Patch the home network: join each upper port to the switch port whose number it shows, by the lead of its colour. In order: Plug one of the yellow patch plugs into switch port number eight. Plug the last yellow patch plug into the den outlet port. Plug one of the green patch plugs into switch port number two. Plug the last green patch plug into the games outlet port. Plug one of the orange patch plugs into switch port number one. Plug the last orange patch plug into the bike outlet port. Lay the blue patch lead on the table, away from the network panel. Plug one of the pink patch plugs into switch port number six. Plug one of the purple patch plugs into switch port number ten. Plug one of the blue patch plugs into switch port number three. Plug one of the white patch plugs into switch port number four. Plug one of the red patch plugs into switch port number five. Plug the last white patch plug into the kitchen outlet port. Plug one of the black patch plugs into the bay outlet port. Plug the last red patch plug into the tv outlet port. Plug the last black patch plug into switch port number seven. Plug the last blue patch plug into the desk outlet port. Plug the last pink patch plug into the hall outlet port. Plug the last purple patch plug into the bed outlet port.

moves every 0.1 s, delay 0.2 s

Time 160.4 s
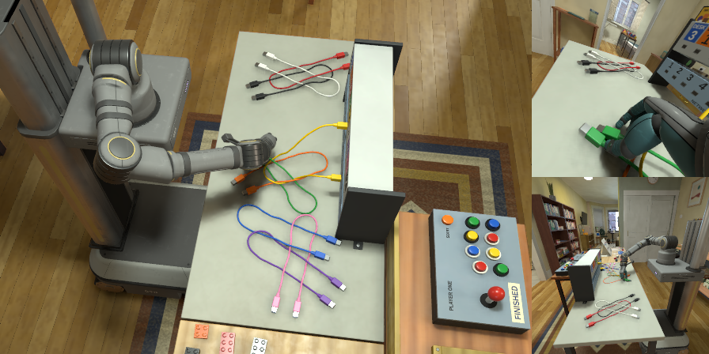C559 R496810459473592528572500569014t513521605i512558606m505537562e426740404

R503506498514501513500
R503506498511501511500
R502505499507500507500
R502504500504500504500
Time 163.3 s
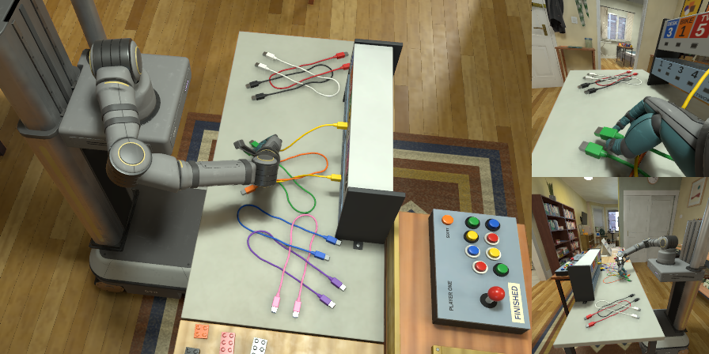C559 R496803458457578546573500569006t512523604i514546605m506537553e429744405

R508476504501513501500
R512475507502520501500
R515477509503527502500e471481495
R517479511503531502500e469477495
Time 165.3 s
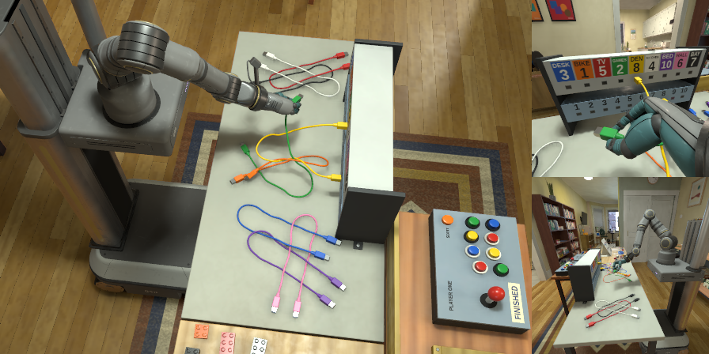C559 R522779477552567553572500430006t511523604i514546606m506537553e451688437

R518520518501534499500e546534528
R517520518501534499500e543538532
R517519518501533498500t504511497m500501499e538539534
R517519518500533498500
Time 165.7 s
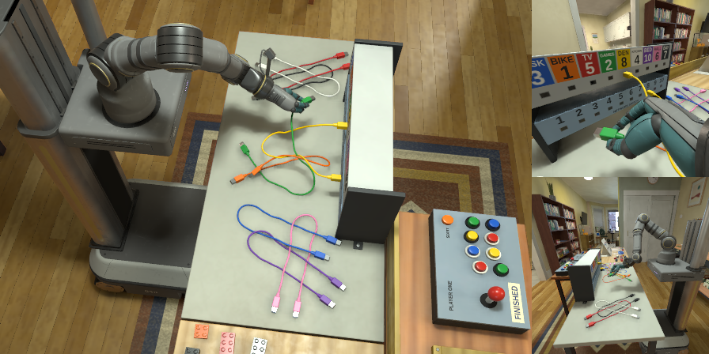C559 R528784481569565532541500409005t511523604i514546606m506537553e467699444

R518518518500532498500
R519517515500529498500
R520514512500523498500
R522510506500515499500
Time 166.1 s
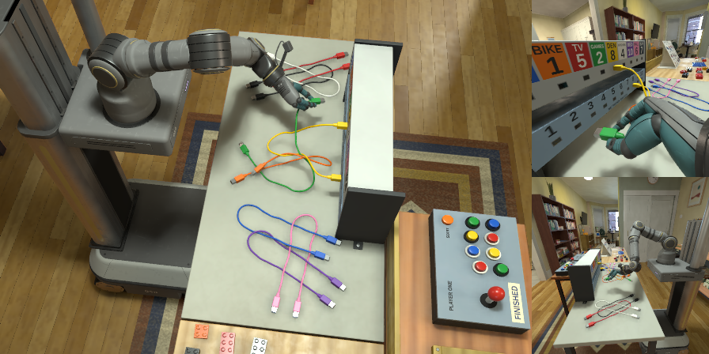C559 R534790485578563505506500400006t512524604i514546606m506538552e477713456

R522506502500508500500
R520504500500504500500
R516502499
hold
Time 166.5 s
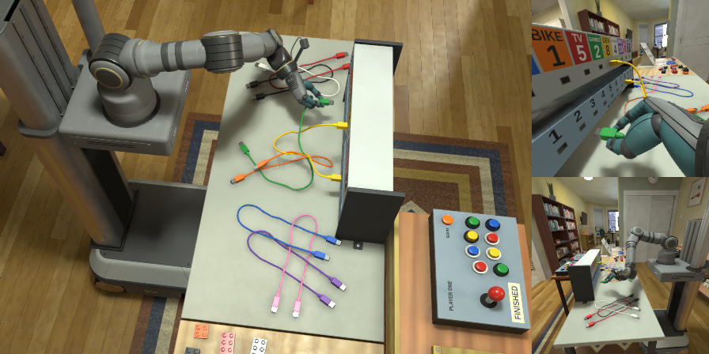C559 R540792487578562492489500401006t512524604i514546606m506538552e480719462

hold
hold
hold
hold
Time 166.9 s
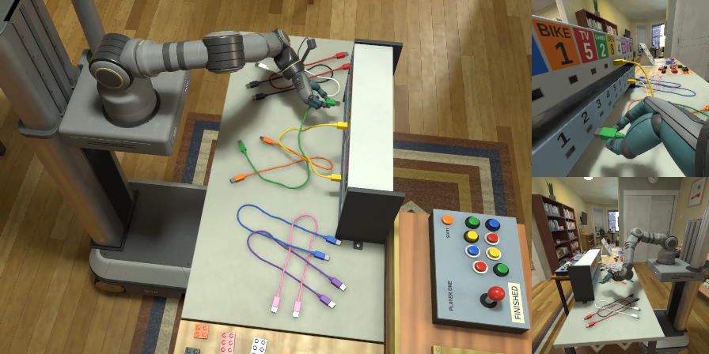C559 R543792487578562491488500401006t512524604i514546606m506538552e480720463

hold
hold
hold
R506502498
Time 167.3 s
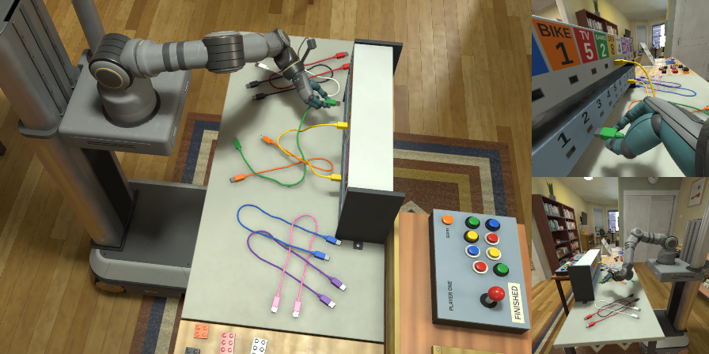C559 R543792487578562491488500401006t512524604i514546606m506538552e480720463

R510502496
R513502496
R512502497
R511501498
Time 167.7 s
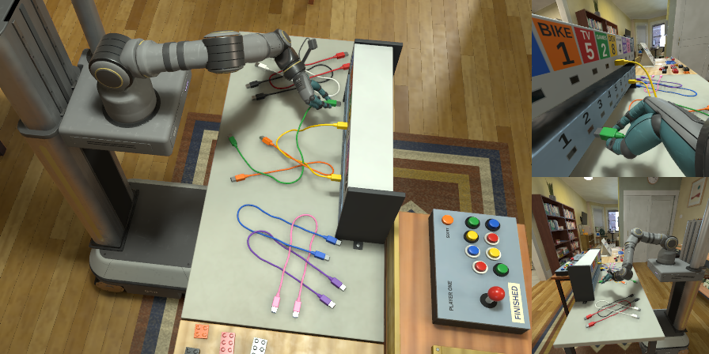C559 R544792486578562491488500401006t512524604i514546606m506538552e480720463

R510502498
hold
R505502499
hold
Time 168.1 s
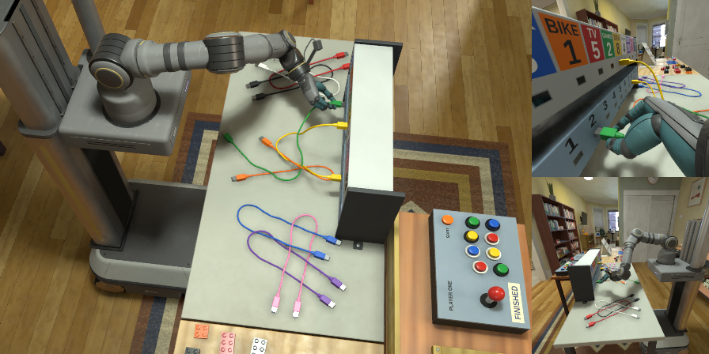C559 R547792486578562491488500401006t512524604i514546606m506538552e480721463

hold
hold
hold
hold
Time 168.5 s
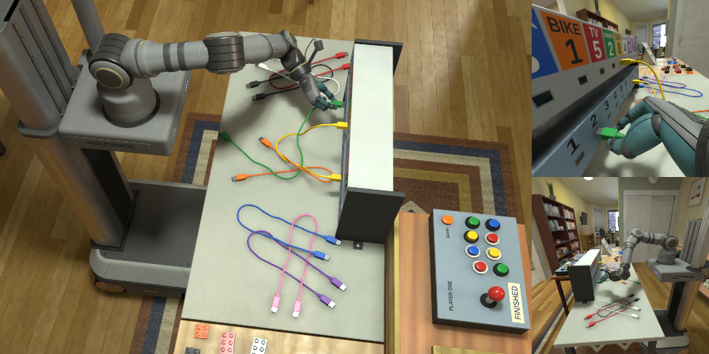C559 R548792486578562491489500401006t512524604i514546606m506538552e480721463

hold
hold
hold
R504502500500501500500t504516495i503482492m500499501
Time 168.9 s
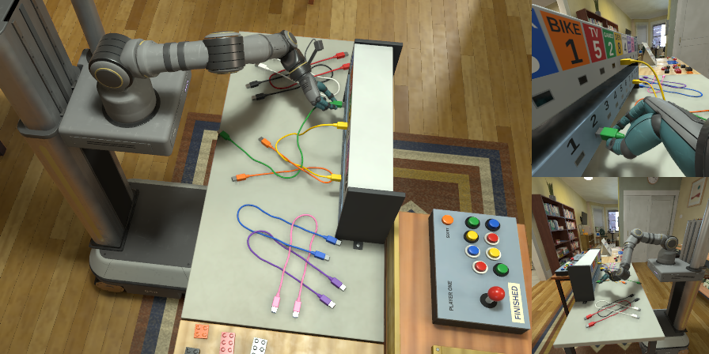C559 R548792486578562491489500401006t512524604i514546606m506538552e480721463

R506503501500504500500t505526490i505473485
R508503502500507500500t506532485i507467479
R509503502500509500500t506532485
R510503502500509500500
